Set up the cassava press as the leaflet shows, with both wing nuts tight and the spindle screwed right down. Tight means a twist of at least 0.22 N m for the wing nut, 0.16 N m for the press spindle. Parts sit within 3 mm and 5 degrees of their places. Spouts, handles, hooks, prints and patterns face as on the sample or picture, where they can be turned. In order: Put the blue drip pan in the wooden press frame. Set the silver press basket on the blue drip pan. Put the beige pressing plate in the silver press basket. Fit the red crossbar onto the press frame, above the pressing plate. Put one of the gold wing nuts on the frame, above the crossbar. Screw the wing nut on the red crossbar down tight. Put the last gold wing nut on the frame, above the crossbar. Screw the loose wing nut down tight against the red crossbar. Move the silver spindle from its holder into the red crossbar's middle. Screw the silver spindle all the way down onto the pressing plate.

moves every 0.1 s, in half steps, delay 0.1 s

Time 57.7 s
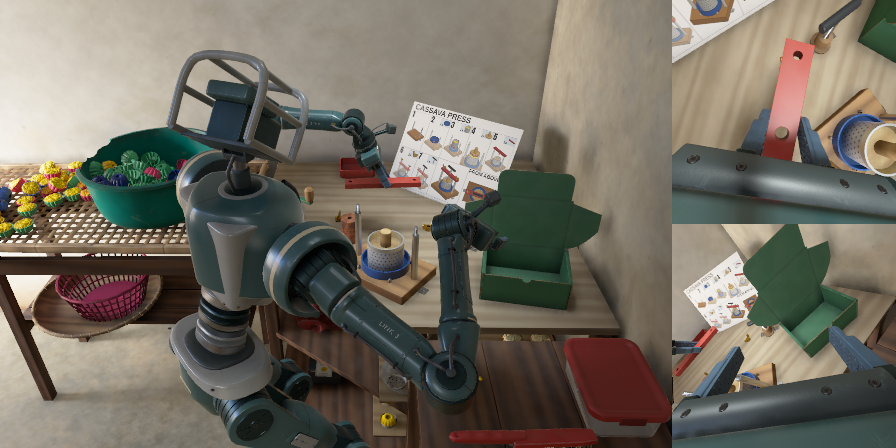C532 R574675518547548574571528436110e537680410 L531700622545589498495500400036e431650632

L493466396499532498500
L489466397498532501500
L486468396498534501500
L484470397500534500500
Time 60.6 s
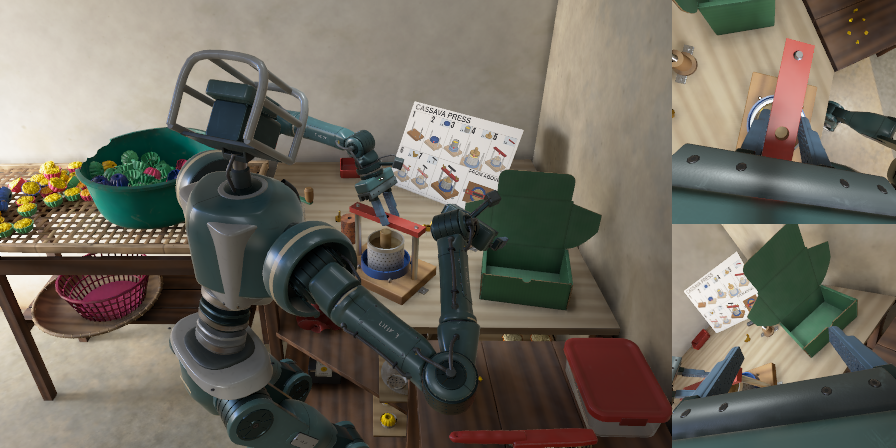C532 R574675518547548574571528436110e537679410 L528700569535589471435501424036e447649627

hold
hold
L499502498500500500516
hold
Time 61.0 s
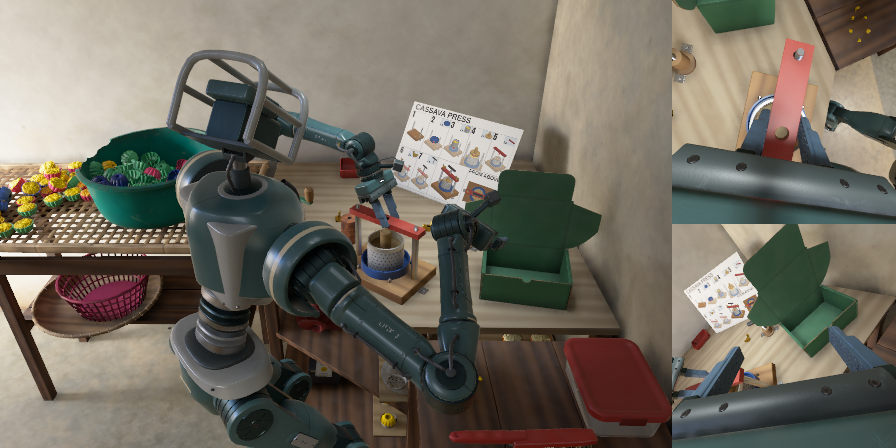C532 R574675518548548574571528436110e537679410 L528701569535589471435501424036e447650627

hold
hold
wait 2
L494486506
L488470511
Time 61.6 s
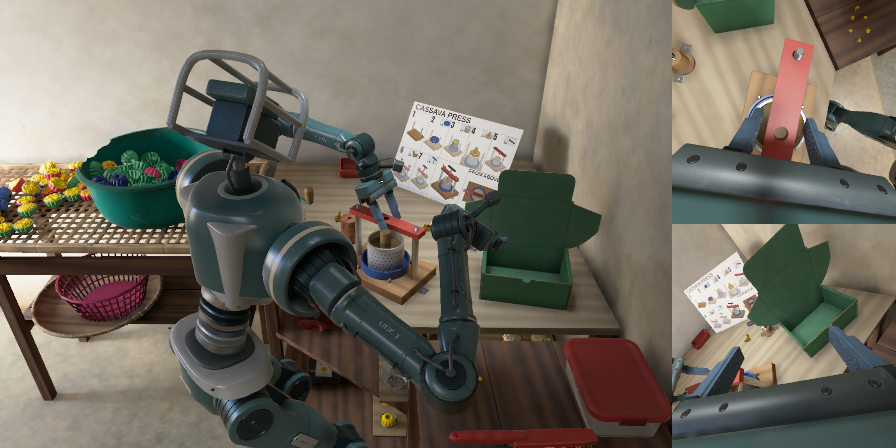C532 R574675518547548574571528436110e537679410 L528702569535589471435501424052e447650627

L485456518499492503500
L484452525499484507500
L479456546500474509500e466470505
L472468566500468512497e455476509
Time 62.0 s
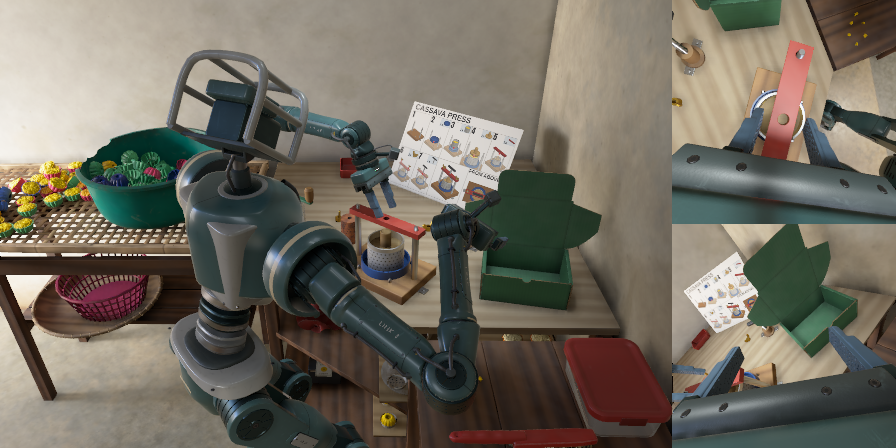C532 R574675518547548574571528436110e537679410 L525693573535590473440499420052e443646628

L468482575500466512500e449488512
L468494579500466512500e451496511
L468502579500466512500e453502510
L469506581500466512500e456504508
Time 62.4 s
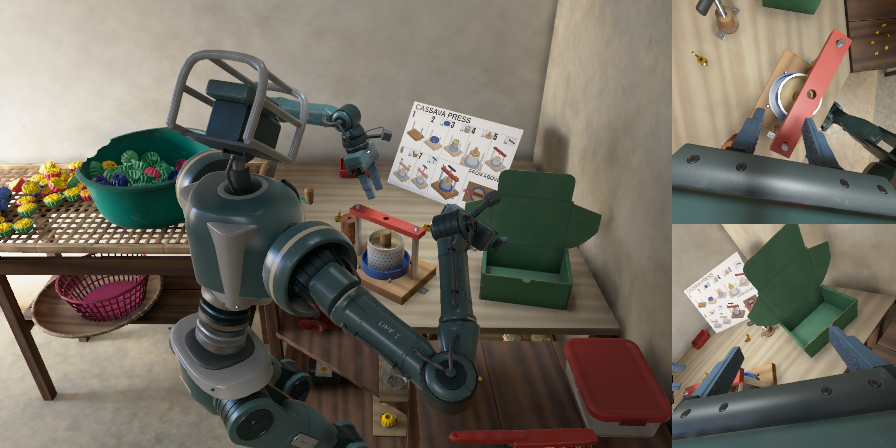C532 R574675518547548574571528436110e537680410 L518688589533592481462494408049e432643630

L469510581500466512500e458504507
L468514579500466512500
L469518576500466512500
L469520576500466512497
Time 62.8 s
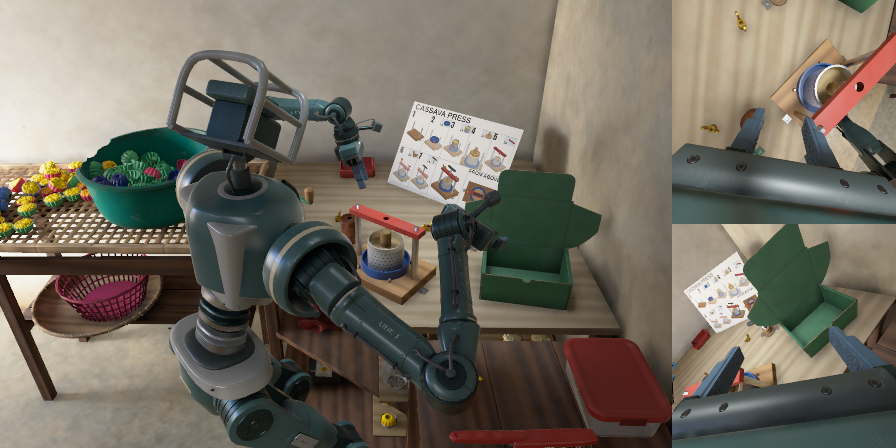C532 R574675518547548574571528436110e537680410 L512690604530595487485491402049e423644632

L469524576500466512500
L469528576500466512500
L472534573500466512500
L471540568500466512500
